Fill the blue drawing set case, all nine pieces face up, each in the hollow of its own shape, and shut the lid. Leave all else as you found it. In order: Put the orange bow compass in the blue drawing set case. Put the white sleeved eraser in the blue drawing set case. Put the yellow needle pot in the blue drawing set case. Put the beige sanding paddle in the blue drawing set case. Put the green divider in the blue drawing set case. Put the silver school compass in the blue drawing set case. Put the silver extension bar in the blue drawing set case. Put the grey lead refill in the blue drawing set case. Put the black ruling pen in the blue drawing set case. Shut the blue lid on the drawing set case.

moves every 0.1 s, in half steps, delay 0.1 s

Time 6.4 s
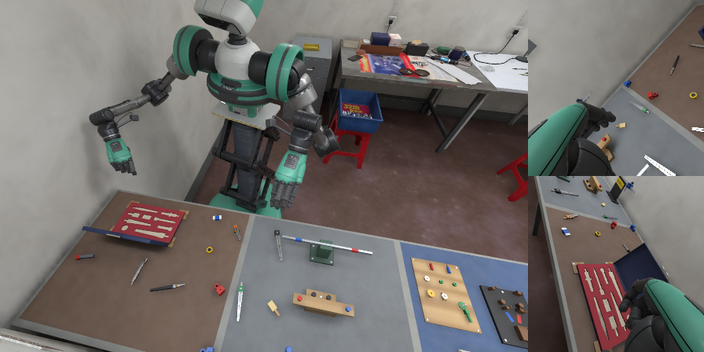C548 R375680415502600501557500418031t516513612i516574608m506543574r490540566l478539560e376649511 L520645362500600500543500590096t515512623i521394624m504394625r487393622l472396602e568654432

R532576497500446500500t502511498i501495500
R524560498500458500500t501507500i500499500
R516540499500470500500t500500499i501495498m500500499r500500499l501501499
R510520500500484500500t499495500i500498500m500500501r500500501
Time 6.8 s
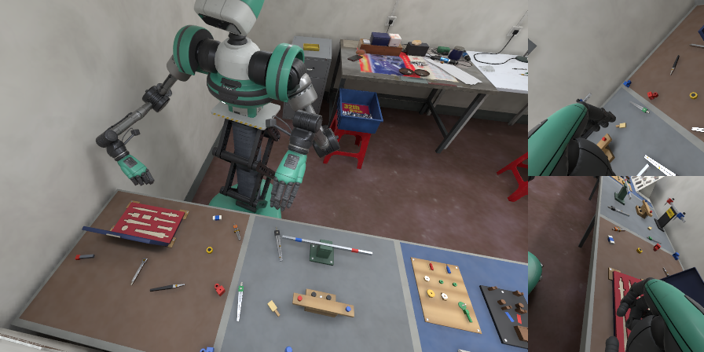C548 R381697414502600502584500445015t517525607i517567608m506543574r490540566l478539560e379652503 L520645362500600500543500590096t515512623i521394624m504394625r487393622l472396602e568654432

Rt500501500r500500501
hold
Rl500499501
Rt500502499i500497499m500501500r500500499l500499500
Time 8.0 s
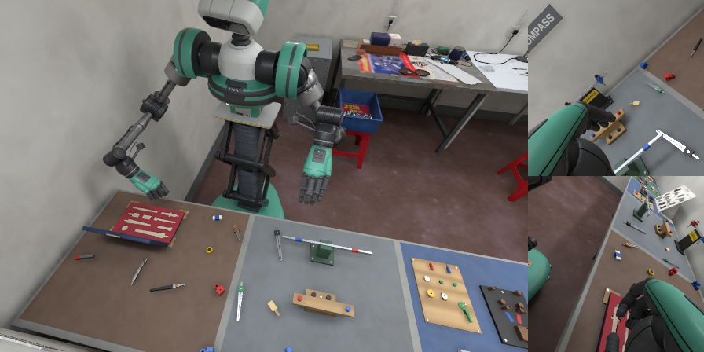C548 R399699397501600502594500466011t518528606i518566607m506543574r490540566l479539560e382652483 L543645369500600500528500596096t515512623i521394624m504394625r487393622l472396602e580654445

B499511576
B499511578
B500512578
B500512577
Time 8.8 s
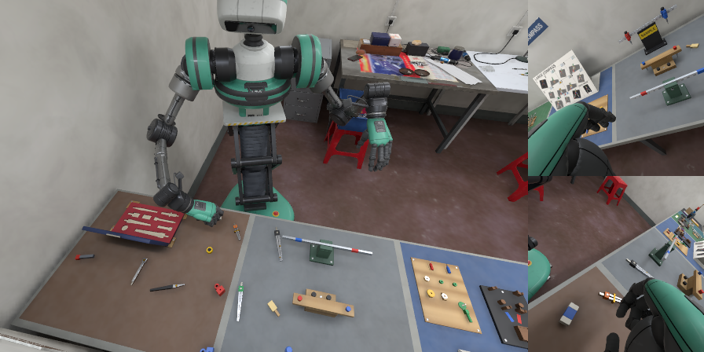C548 R457699369500600503599500510011t518528606i518566607m506543575r490540566l479539560e404652439 L600645405500600500484500599096t515512623i521394624m504394625r487393622l472396602e599654489

B500507542
B500505531
B500503520
hold
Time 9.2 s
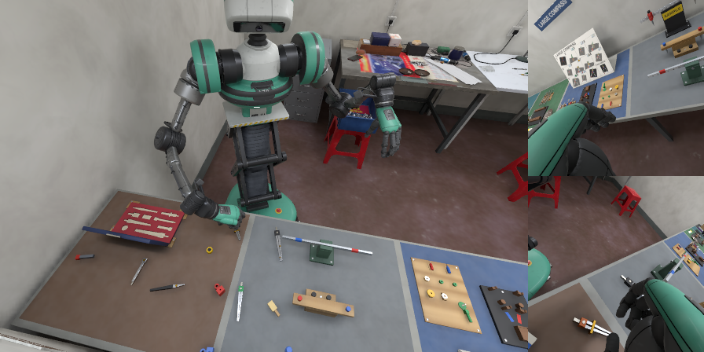C548 R476699366500600503597500523011t518528606i518566607m506543575r490540566l479539560e415652428 L612645420500600500471500596096t515512623i521394624m504394625r487393622l472396602e601655504

hold
hold
hold
hold
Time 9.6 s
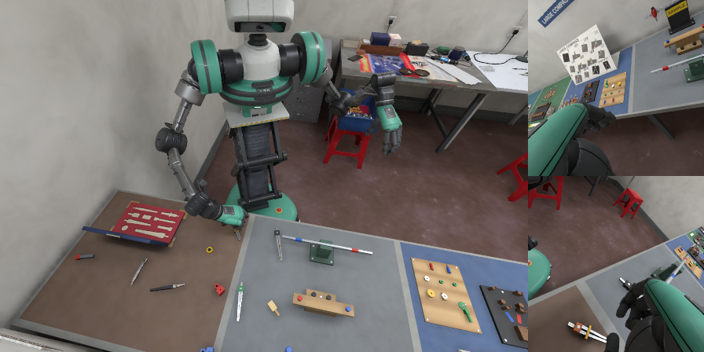C548 R478699365500600503597500525011t518528606i518566607m506543575r490540566l479539560e416652427 L613645422500600500470500595096t515512623i521394624m504394625r487393622l472396602e601654505

hold
R504512505500492500500
R506528509500484500500
R507546510500482500500
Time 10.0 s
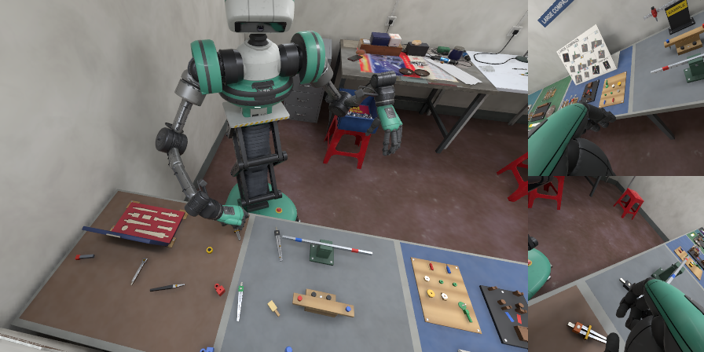C548 R478700366500600503596500527011t518528606i518566607m506543575r490540566l479539560e416652427 L614645422500600500470500595096t515512623i521394624m504394625r487393622l472396602e601654505

R507558508500486500500
R505554504500492500500
R502540501
R499520502
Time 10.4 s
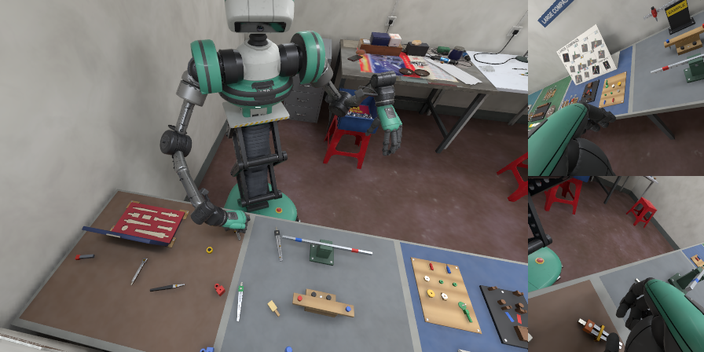C548 R479711367500600503593499536011t518528606i518566607m506543575r490540566l479539560e420654426 L613645422500600500470500595096t515512623i521394624m504394625r487393622l472396602e601654505

R499506502
R500500500
hold
R500502497
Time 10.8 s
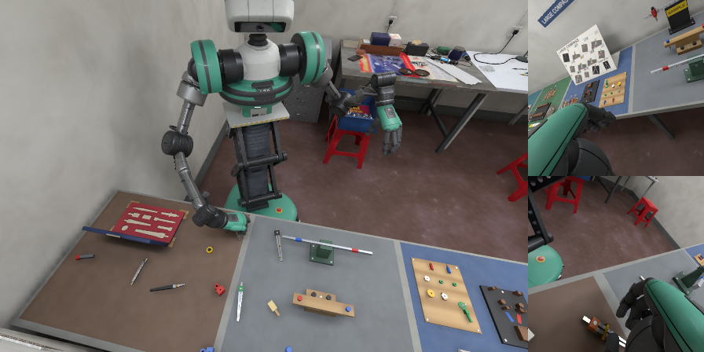C548 R479714368499600503593500536011t518528606i518566607m506543575r490540566l479539560e421654426 L613645422500600500470500595096t515512623i521394624m504394625r487393622l472396602e601654505

R500516490
R502530484499502502500
R501536488
R501534496
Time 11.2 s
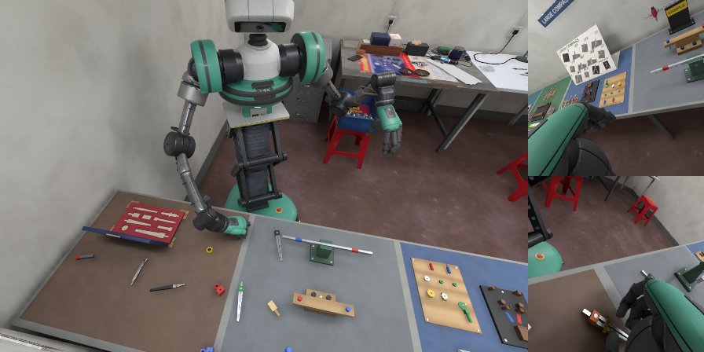C548 R480718365499600503593500536011t518528606i518566607m506543575r490540566l479539560e423655425 L613645422500600500470500595096t515512623i521394624m504394625r487393622l472396602e601654505

R500522500
hold
hold
Rt499500500
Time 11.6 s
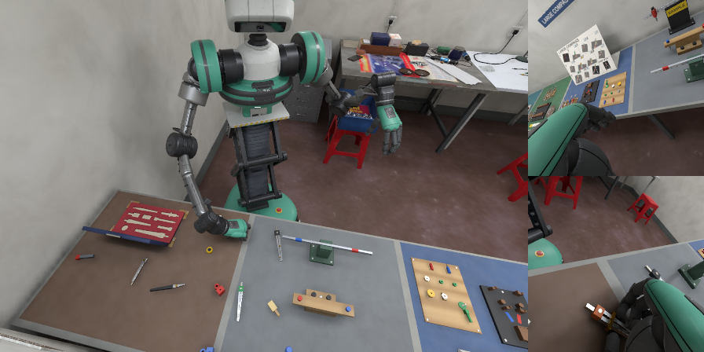C548 R480722365499600502594500535011t518528606i518565607m506543575r490540566l479539560e426655425 L613645422500600500470500595096t515512623i521394624m504394625r487393622l472396602e601654505

R499502502i499501501
R499498502t499500501
R499492502i499501502
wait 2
R500498500i500499499
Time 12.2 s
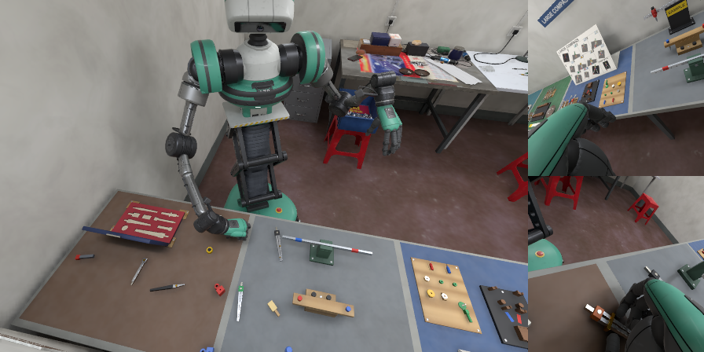C548 R480721365499600502594500535012t517528607i517566609m506543575r490540566l479539560e425655425 L613645422500600500470500595096t515512623i521394624m504394625r487393622l472396602e601654505

Rt501506499i501494499
hold
Rt501504500i501495500
Rt500501500i501495500
Ri501495500
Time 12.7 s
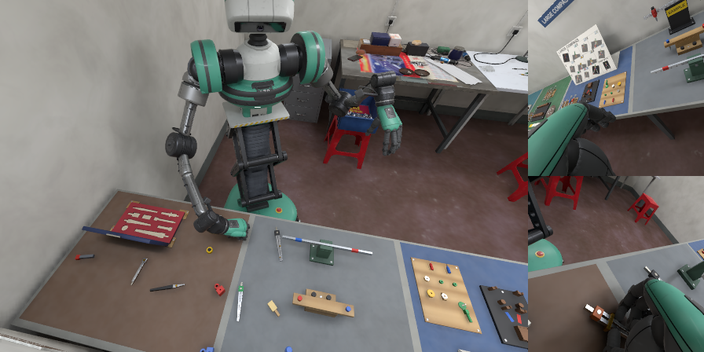C548 R480721365499600502593500535004t518533606i518561608m506543575r490540566l479539560e425655425 L613645422500600500470500595096t515512623i521394624m504394625r487393622l472396602e601654505

Rt499501500i500495500
Rt500503500i500495500
Rt500501499i500498499
Rt501506496i501494495m500500497r500501498l500500498
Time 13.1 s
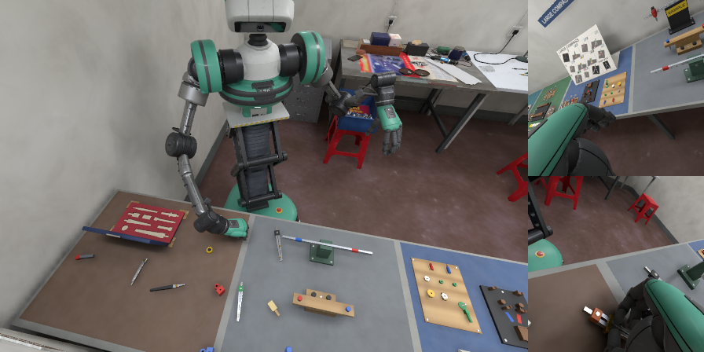C548 R480721365499600502593500535001t517534607i518556609m506543574r490540566l479539560e425655425 L613645422500600500470500595096t515512623i521394624m504394625r487393622l472396602e601654505

Rt501511494i502490493r500500497l501500497
Rt501512494i502489493m500500497r500500497
Rt501513494i502488493m500500497r500500497l501501497
Rm500500497r500500497
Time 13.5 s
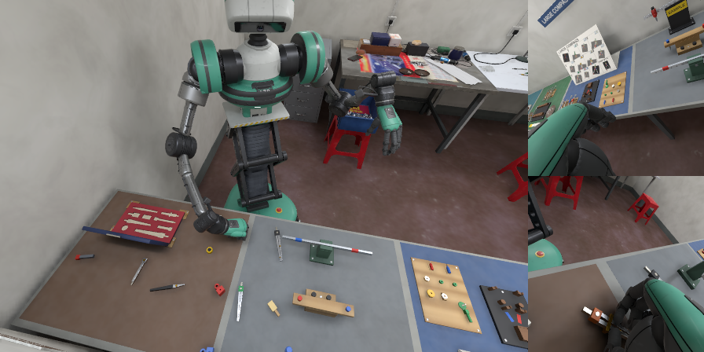C548 R480721365499600502594500535000t518534606i521556608m506543571r490540563l479539557e425655425 L613645422500600500470500595096t515512623i521394624m504394625r487393622l472396602e601654505

Rm500500497r500500497l500500498
Rm500500497r500500497l500500498
R500486500
R500464500t503513493i497488492m500500497r500501497l500501498
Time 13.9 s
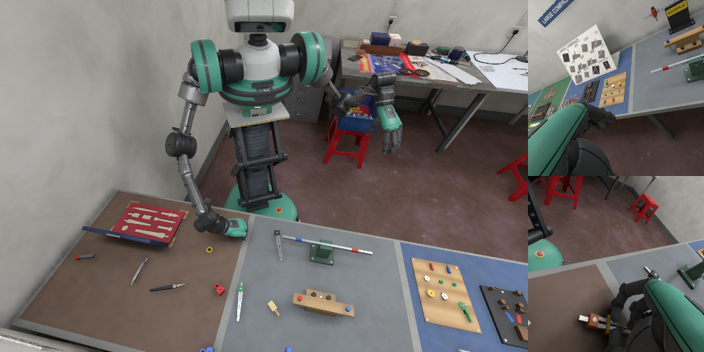C548 R480720365499600502594500535000t517535606i524555608m506543567r490540559l479540554e425655425 L613645422500600500470500595096t515512623i521394624m504394625r487393622l472396602e601654505

R490438503500510500500
R471422508501524498500t504513493m500500497l500501498
R451432516501540498500
R434464521501554498500m500501498r499501499l500501499
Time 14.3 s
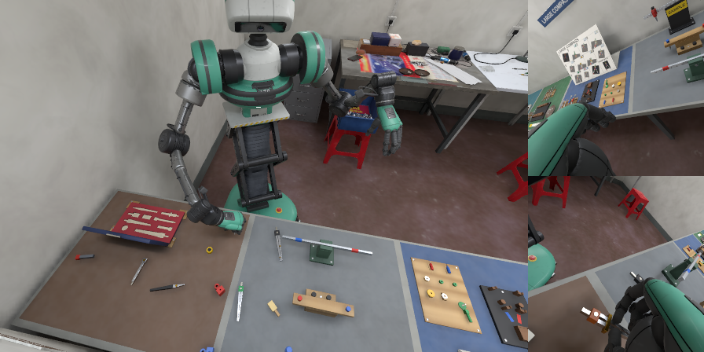C548 R476707366499600502597500524000t518535606i520556608m506543564r490541557l478541552e418654428 L614645422500600500470500595096t515512623i521394624m504394625r487393622l472396602e601654505

R428490523501562498500
R426500525501564498500
R428500523500564500500
R426500522502564501500
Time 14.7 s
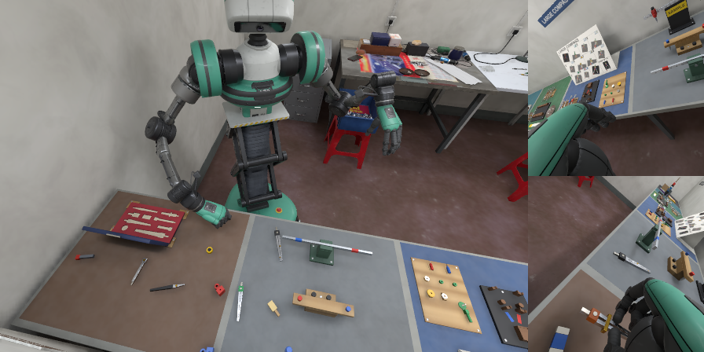C548 R461704371501600502598499479000t518535607i520556608m506544563r490542556l478542551e401652444 L613645422500600500470500595096t515512623i521394624m504394625r487393622l472396602e601654505

R425500524502564501500
R426502525500564500500e475490591
R426502525500564500500e492500591
R426502525500564500500e504504588
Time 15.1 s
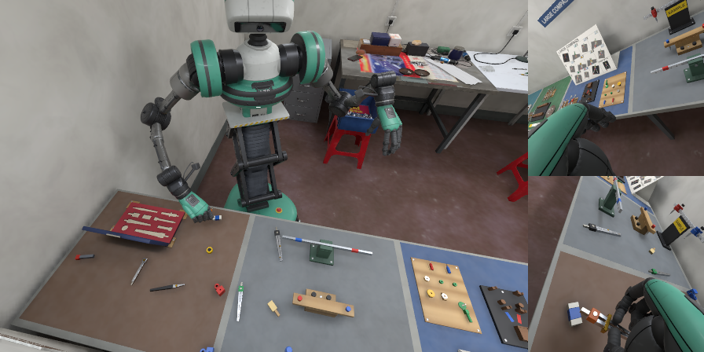C548 R445704376502600502577499436001t518535607i520556608m506544563r490542556l478542551e392648462 L613645422500600500470500595096t515512623i521394624m504394625r487393622l472396602e601655505

R428500523502564501500e517508585
R428500523502564501500
R426502525502564501500
R428504526502562501500
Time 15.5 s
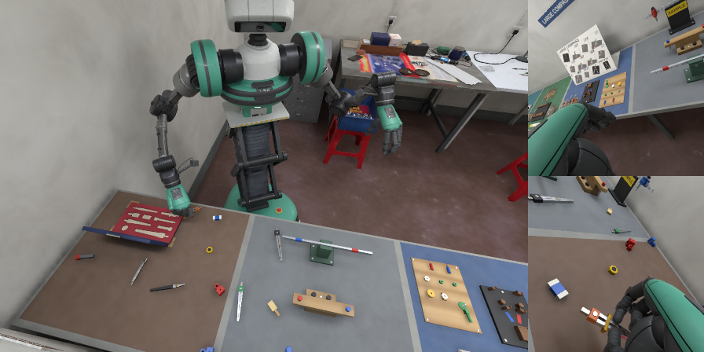C548 R429704381503600501539499408000t518535607i520556608m506544563r490542556l478542551e394649481 L613645422500600500470500595096t515512623i521394624m504394625r487393622l472396602e601654505

R429502525502562501500
R429502525502564501500
R430508523502564501500
R436514522500560500500
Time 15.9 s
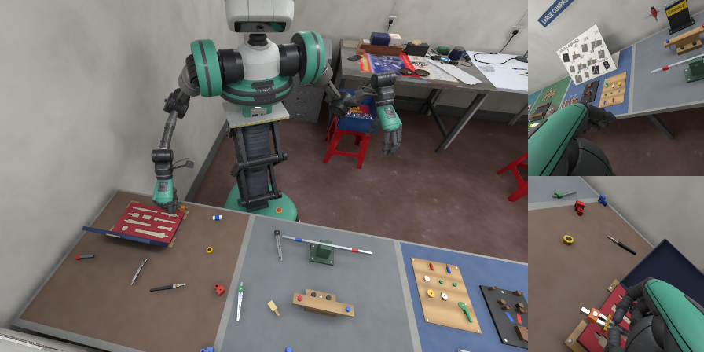C548 R413704386503600499493500400000t518535606i520556608m506544563r490542556l478542551e404653494 L613645422500600500470500595096t515512623i521394624m504394625r487393622l472396602e601654505

R451526518500546500500
R474542511503526500500
R492542504503510500500
R500524500
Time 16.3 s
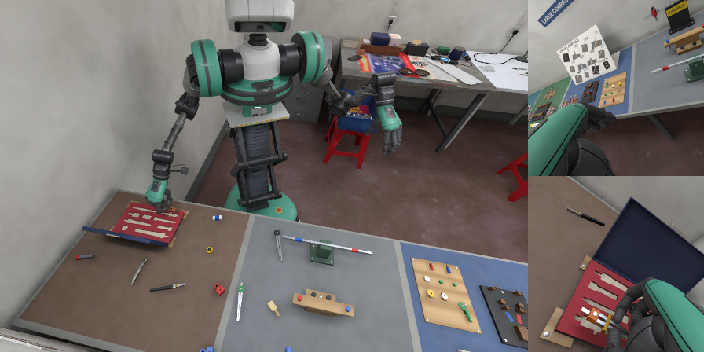C548 R404710389503600499466500406000t518535606i520556608m506544563r490542556l478542551e415658497 L613645422500600500470500595096t515512623i521394624m504394625r487393622l472396602e601654505

hold
hold
hold
R498506499499490502500
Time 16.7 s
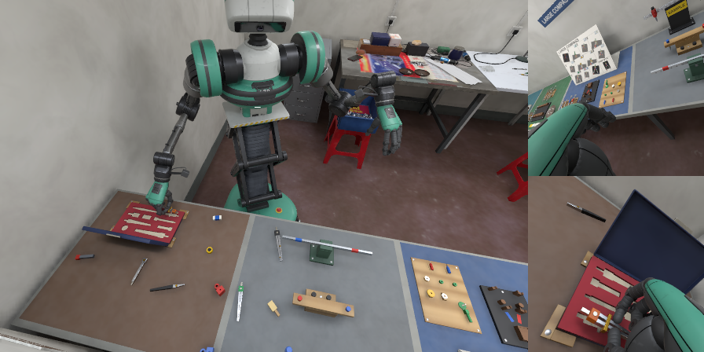C548 R404712389503600499465500406000t518535607i520556608m506544563r490542556l478542551e416659497 L613645422500600500470500595096t515512623i521394624m504394625r487393622l472396602e601654505

R497516498500482503500
R497526498502484501500
R498528499
R500518500
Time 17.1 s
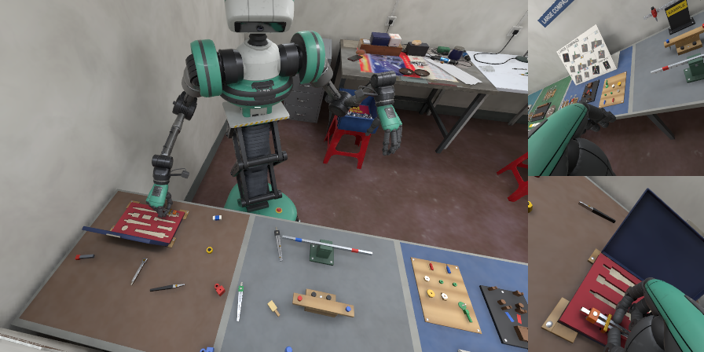C548 R404716388502600500475500403000t518535606i520556608m506544563r490542556l478542551e412658496 L613645422500600500470500595096t515512623i521394624m504394625r487393622l472396602e601654505

R500506500500498500500
hold
R500504500500500500500
R500502500
R500498503
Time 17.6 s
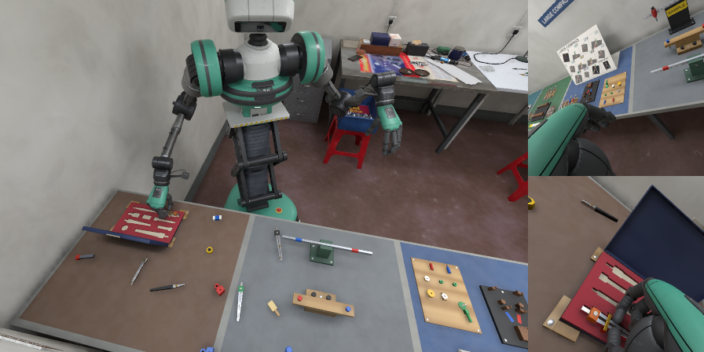C548 R404717388502600499475500403000t519535606i520556608m506544563r490542556l478542551e412658496 L613645422500600500470500595096t515512623i521394624m504394625r487393622l472396602e601654505

R500492500
R498492496500496500500
R497494490500494500500
R496498492500496500500
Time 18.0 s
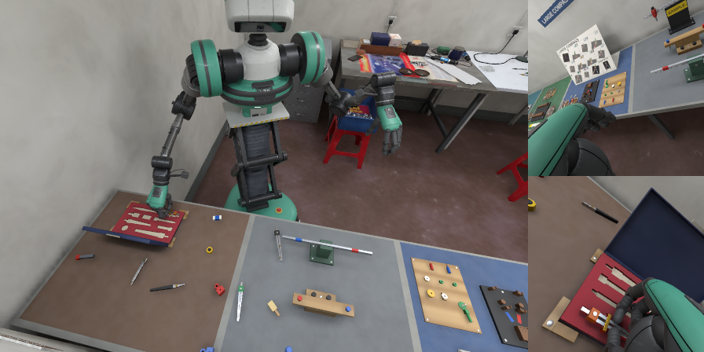C548 R404716388502600500477500403000t519535607i520556608m506544563r490542556l478542551e411657496 L613645422500600500470500595096t515512623i521394624m504394625r487393622l472396602e601654505

R498502496
hold
hold
hold
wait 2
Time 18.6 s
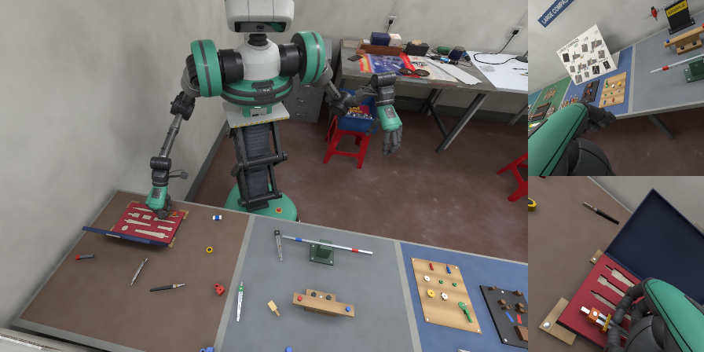C548 R403716387502600500478500402000t519535607i520556608m506544563r490542556l478542551e410657495 L613645422500600500470500595096t515512623i521394624m504394625r487393622l472396602e601654505

R500502500
R500504500
R500506500
hold
R500502500
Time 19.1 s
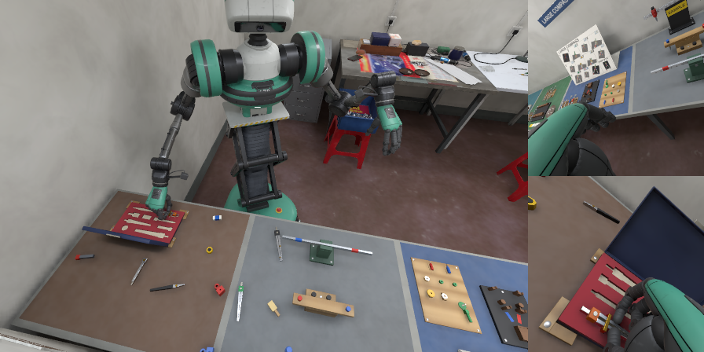C548 R403717387502600500478500402000t519535606i520556608m506544563r490542556l478542551e410657495 L613645422500600500470500595096t515512623i521394624m504394625r487393622l472396602e601654505

hold
hold
Rt501507497i500494497
Rt501500500i500499500
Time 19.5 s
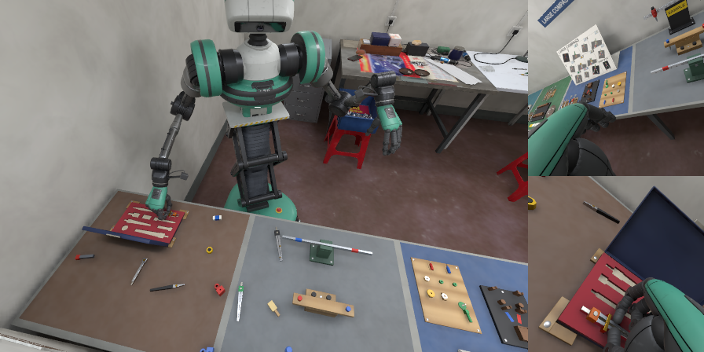C548 R403717387502600500478500402000t519535606i520556608m506544563r490542556l478542551e410657495 L613645422500600500470500595096t515512623i521394624m504394625r487393622l472396602e601654505

R500502500500502500500t500499500i500501500
Rt500498500i500502500
Rt500497500i500503500
R500498500t499495500i499507500m500499504r500499504l500499501
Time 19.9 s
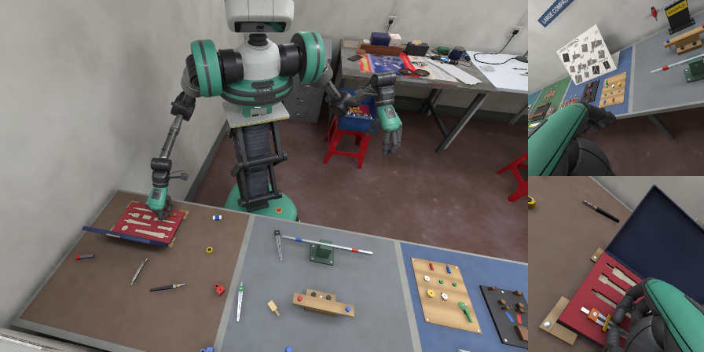C548 R403718387502600500477500403002t519533607i519557608m506544563r490542556l478542551e411657495 L613645422500600500470500595096t515512623i521394624m504394625r487393622l472396602e601654505

Rt499498500m500500506l501497503
Rm500500506r501497504l501498505
Ri499501500m500500506r500499505l500499503
Rm500500505l500500502
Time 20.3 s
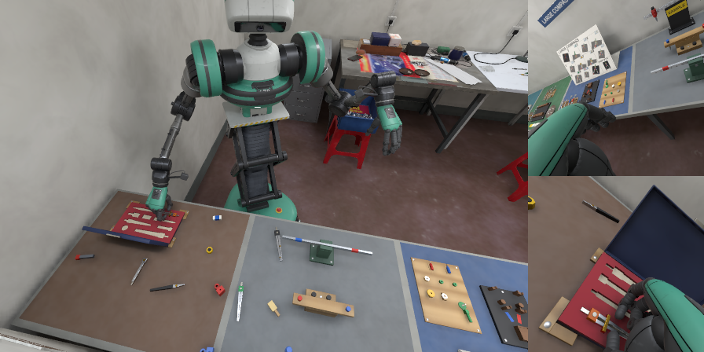C548 R403717387502600500477500403008t518531607i518563608m506544569r490540561l479539555e411657495 L613645422500600500470500595096t515512623i521394624m504394625r487393622l472396602e601654505

Rm500500504r500501503l500500502
Rr500500502
Rr500500502l501500502
Rm500500501
Rl500500502
R500488500
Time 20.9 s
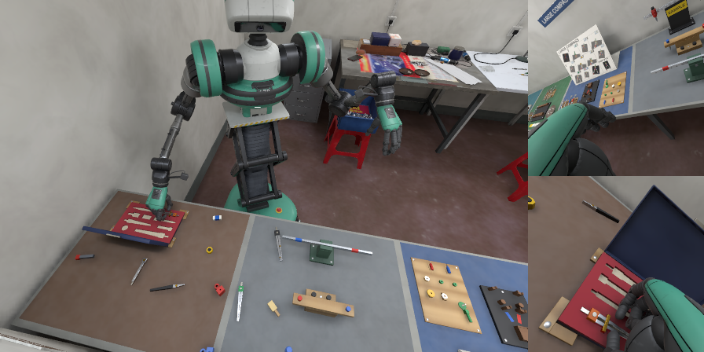C548 R403717387502600500477500403008t518531607i518563608m506544574r490540566l479539558e411657495 L613645422500600500470500595096t515512623i521394624m504394625r487393622l472396602e601654505

R500466500l500500501
R514446501500496500500
R540436500500492500500
R570446497500486500500t499495501i499505500
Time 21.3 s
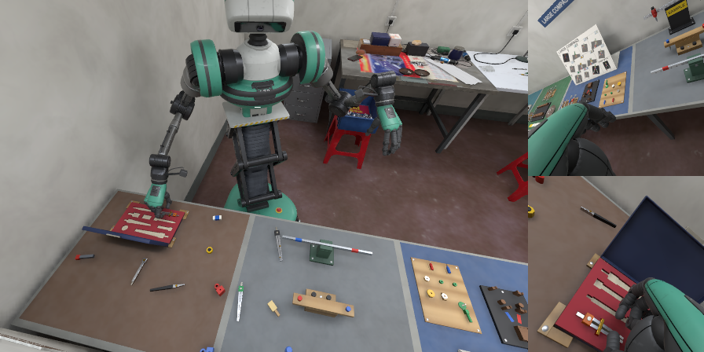C548 R404711387502600500478500402008t518531607i518563608m506544574r490540566l478539559e410656496 L613645422500600500470500595096t515512623i521394624m504394625r487393622l472396602e601654505

R598472496500482500500t499494501i499506499
R614492495500478500500
R619500494501478498500t500498499
R621500495500478497500
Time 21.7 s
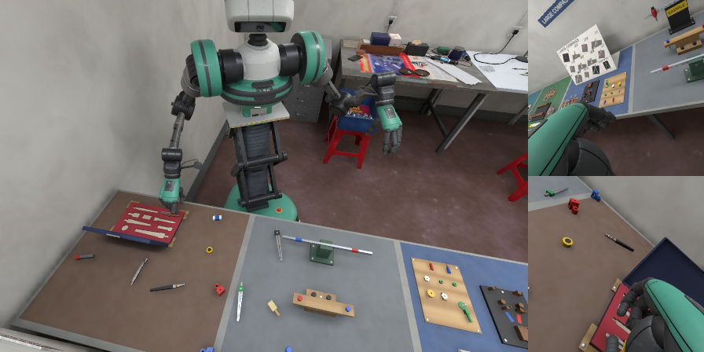C548 R424704386502600500491500400016t517525608i517569607m506544574r490540566l478539559e411658495 L613645422500600500470500595096t515512623i521394624m504394625r487393622l472396602e601654505

R620498497498478499500
R611508498498478499500
R598524496501480498500
R570536497501486498500
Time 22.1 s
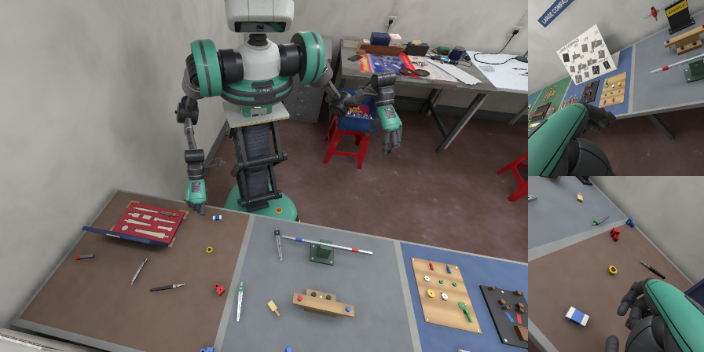C548 R449705386502600500507499400016t517525606i517569607m506544574r490540566l478539559e416663490 L613645422500600500470500595096t515512623i521394624m504394625r487393622l472396602e601654505

R536544499
R512536501498498499500
R502516501
hold
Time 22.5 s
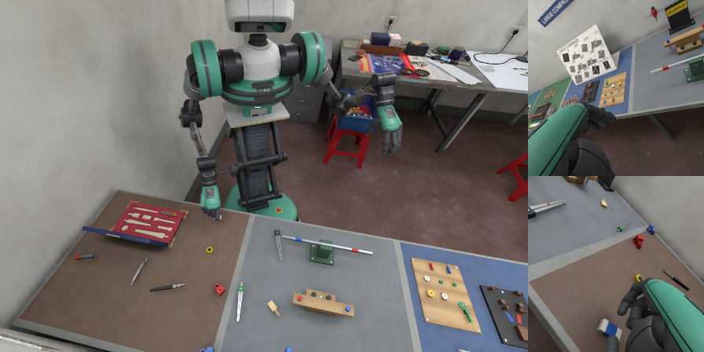C548 R458713385503600500513500401016t517525606i517569607m506544574r490540566l478539559e420665487 L613645422500600500470500595096t515512623i521394624m504394625r487393622l472396602e601654505

hold
R492520494
R487538488502502501500
R488542489
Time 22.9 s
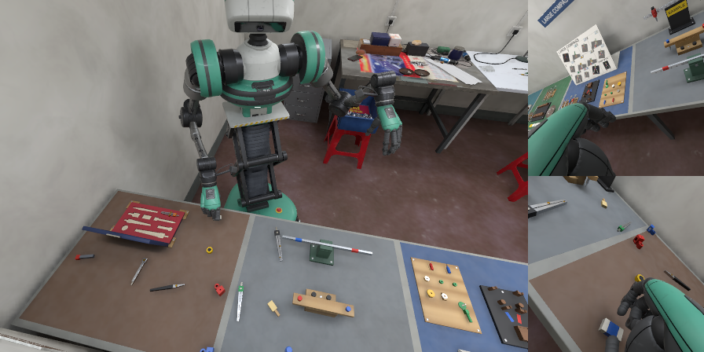C548 R458715385503600500514499401016t517525606i517569607m506544574r490540566l478539559e420665487 L614645422500600500470500595096t515512623i521394624m504394625r487393622l472396602e601654505

R495538496500502500500
R499524502
hold
Ri500500501
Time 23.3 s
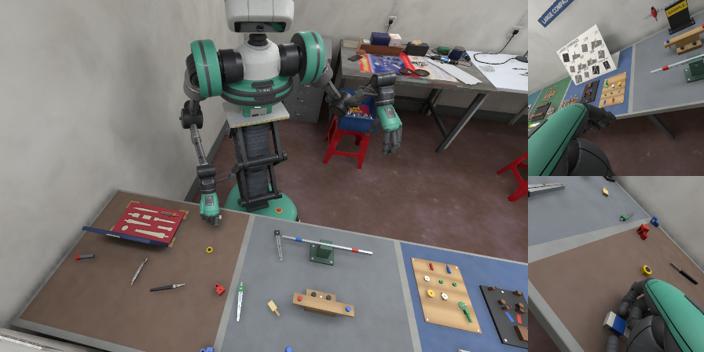C548 R456722384502600500512500401016t517525606i517569607m506544574r490540566l478539559e421666486 L613645422500600500470500595096t515512623i521394624m504394625r487393622l472396602e601654505

Rt500499501
hold
R500498500
R500490500t500502501i500498501
R498490499t500508500i501492500
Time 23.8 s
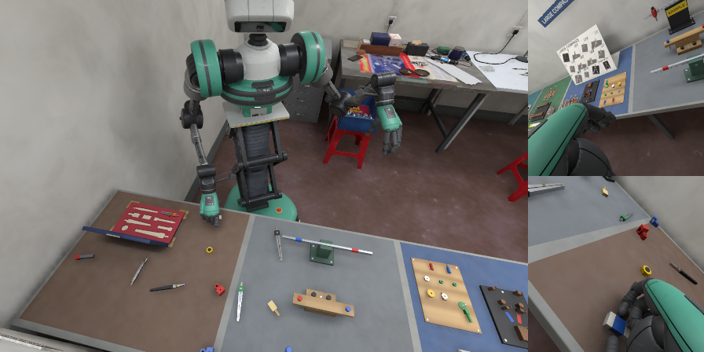C548 R456722384502600500512500401016t517525606i517569607m506544574r490540566l478539559e421666486 L613645422500600500470500595096t515512623i521394624m504394625r487393622l472396602e601654505

Ri500496500
Rt500504498i500497498m500500499r500501499l500500499
Rt500497500i500498500m500499500r500501500l501500500
Rt501500500i500495500
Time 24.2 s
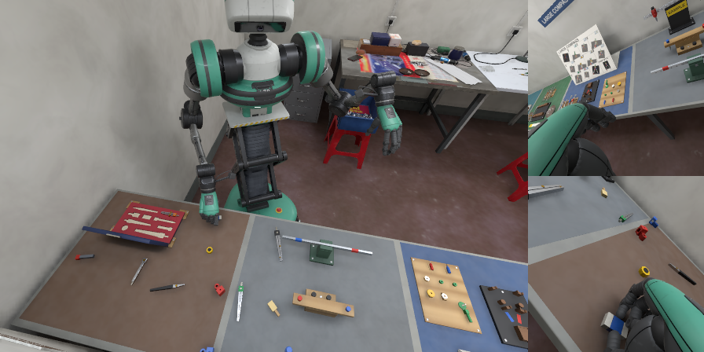C548 R456721383502600500512500401007t517532606i518564608m506544574r490540566l478539559e421666486 L613645422500600500470500595096t515512623i521394624m504394625r487393622l472396602e601654505

Rt500501501m500500501r500500501
Rt500504500i500496500
Rt500501499i500498499m500501500
Rt500504497i501495497m500500498r500500498l500500498
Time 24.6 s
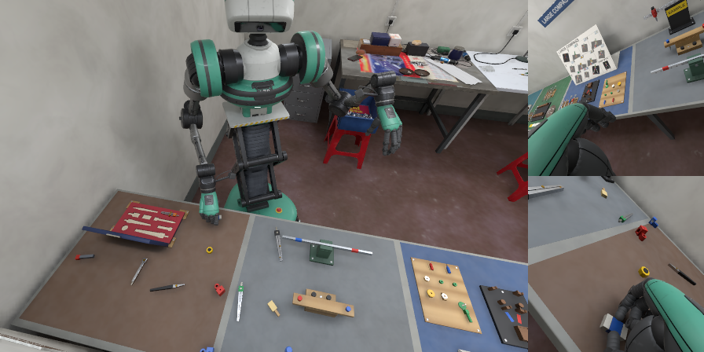C548 R456721383502600500512500401006t517531607i518561608m506543574r490540566l479539559e421666486 L613645422500600500470500595096t515512623i521394624m504394625r487393622l472396602e601654505

Rt501508496i502492495m500500497r500500497
Rm500500497l501500497
Rt501509496i502490495m500500497r500500497
Rm500500497r500500497l501500497
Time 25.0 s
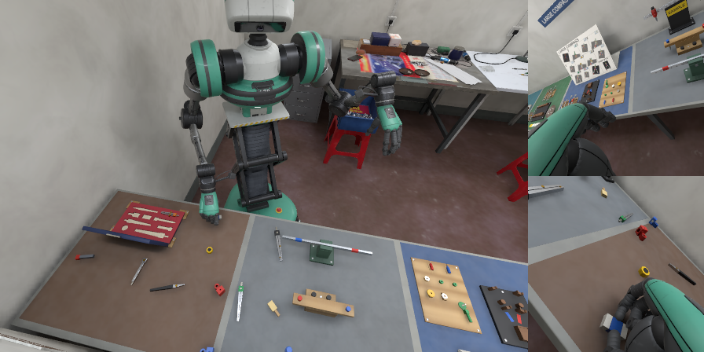C548 R456721383502600500512500401005t518532606i519560608m506543571r490540563l479539557e421666486 L613645422500600500470500595096t515512623i521394624m504394625r487393622l472396602e601654505

Rm500500497
Rm500500497r500500497l500500498
Rm500500497l500500498
R500496500
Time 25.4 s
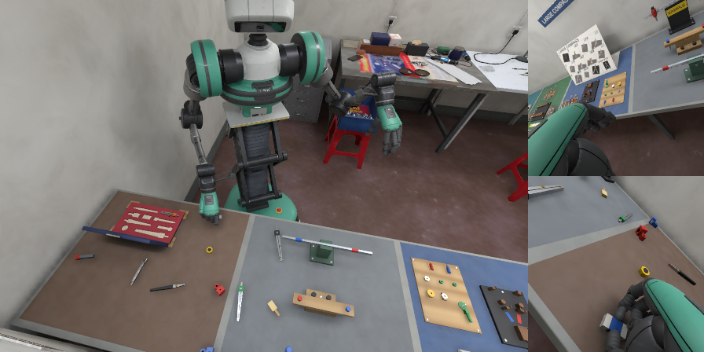C548 R456721383502600500512500401004t518532606i519560608m506543567r490540560l479539554e421666486 L613645422500600500470500595096t515512623i521394624m504394625r487393622l472396602e601654505

R500476500m500500497r500501497l500501498
R494452501
R474430501500504500500
R447424500501508498500m500501498r499501499l500501499
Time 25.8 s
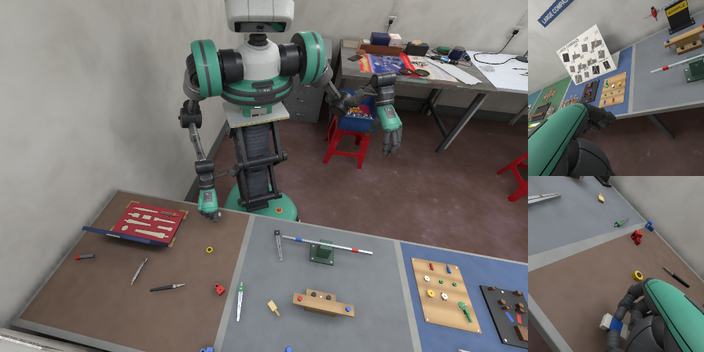C548 R455714383502600500512500401004t518532606i519560608m506543564r491541557l479540552e420665486 L613645422500600500470500595096t515512623i521394624m504394625r487393622l472396602e601654505

R413446500501512498500
R387476501500514500500
R374494501500516500500m500501500r500502499l500501499
R373500500500516500500
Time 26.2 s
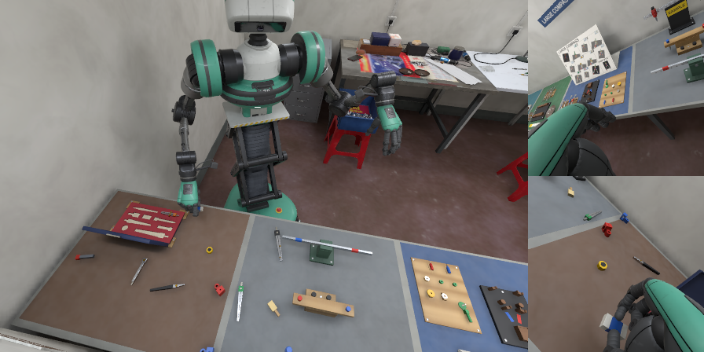C548 R436704383503600500503500400005t518532606i519560608m506544563r490542557l478541551e412661489 L613645422500600500470500595096t515512623i521394624m504394625r487393622l472396602e601654505

R374502501502516501500
R374500501500518503500
R373500503499518502500
R373502503499516502500
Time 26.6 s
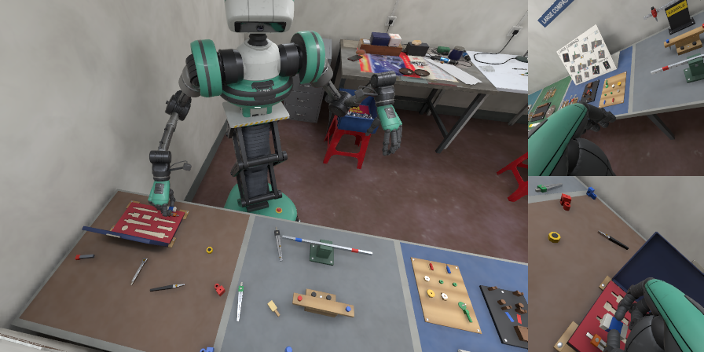C548 R409704383503600500490500400005t518532606i519560608m506545563r490543556l478542550e406655492 L613645422500600500470500595096t515512623i521394624m504394625r487393622l472396602e601654505

R382506501499516502500
R397514501500514500500
R434530501500510500500
R470540500
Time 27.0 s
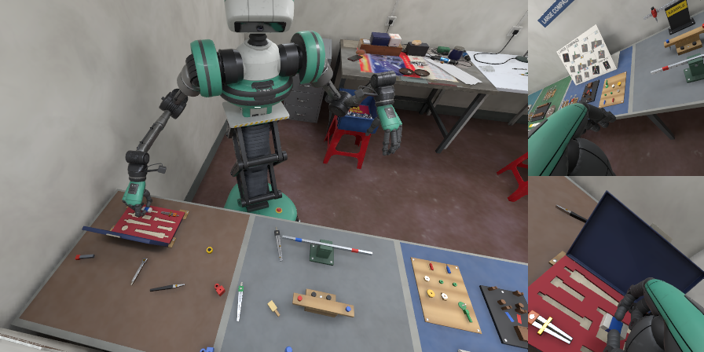C548 R385706384503600499480500402005t518532606i519560608m506545563r490543556l478542550e401652491 L613645422500600500470500595096t515512623i521394624m504394625r487393622l472396602e601654505

R492528501
R500510500
hold
hold
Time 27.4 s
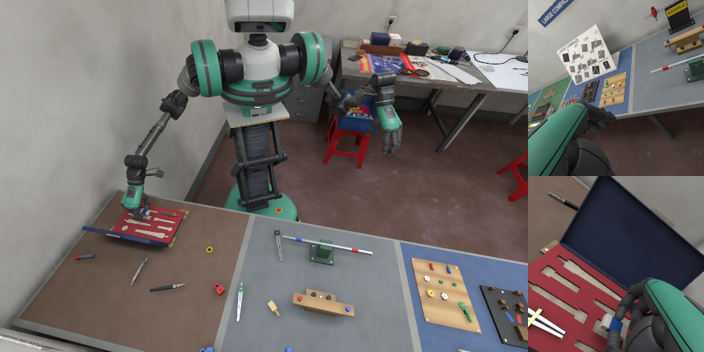C548 R383711384503600499479499402005t518532606i519560608m506545563r490543556l478542550e401653490 L613645422500600500470500595096t515512623i521394624m504394625r487393622l472396602e601654505

R500510497502500501500
R501522496
R500524497500498503500
R500522500
